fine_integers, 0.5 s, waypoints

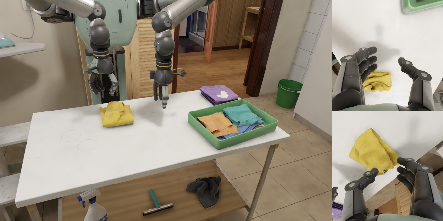R 419 -73 920, 1 0 -100, -69 -72 0, 43, tips 0 -31 145, 23 29 147, 0 29 147, -23 29 147. L 534 145 896, 0 -1 -100, 99 -16 0, 48, tips 0 34 145, 23 -33 147, 0 -33 147, -23 -32 147. Base. Camera 1362 -164 1374, -80 32 -51, 35 94 3
41927,-7347,91991,-29158,11683,-171,4253,0,-3104,14500,2303,2918,14684,0,2919,14662,-2303,2944,14654,53354,14513,89596,23925,20332,-89,4850,0,3358,14528,2303,-3251,14663,0,-3261,14668,-2303,-3216,14687,0,0,0

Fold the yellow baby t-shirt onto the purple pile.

44060,-1791,88553,-31299,3272,-214,4061,0,-3001,14500,2303,2737,14683,0,2779,14662,-2303,2807,14653,53349,14547,89593,23924,20330,-95,4815,0,3398,14533,2303,-3279,14664,0,-3290,14670,-2303,-3183,14689,0,11,0
